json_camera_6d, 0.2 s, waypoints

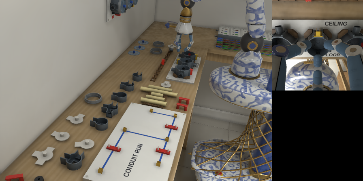R 247 -231 1549, -5 87 49, 73 -30 61, 29, tips 0 -22 147, 19 11 147, -19 11 147. Base. Camera 655, 5 -87 -49
{"arm": {"position": [0.247, -0.231, 1.549], "rotation": [-0.678, -0.391, 0.623, 0.733, -0.301, 0.610], "gripper": 0.029, "thumb": [0.000, -0.022, 0.147], "index": [0.019, 0.011, 0.147], "middle": [-0.019, 0.011, 0.147]}, "base": [0.000, 0.000, 0.000]}

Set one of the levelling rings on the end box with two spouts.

{"arm": {"position": [0.247, -0.231, 1.549], "rotation": [-0.678, -0.391, 0.622, 0.733, -0.301, 0.609], "gripper": 0.029, "thumb": [0.000, -0.022, 0.147], "index": [0.019, 0.011, 0.146], "middle": [-0.019, 0.011, 0.147]}, "base": [0.000, 0.008, 0.000]}
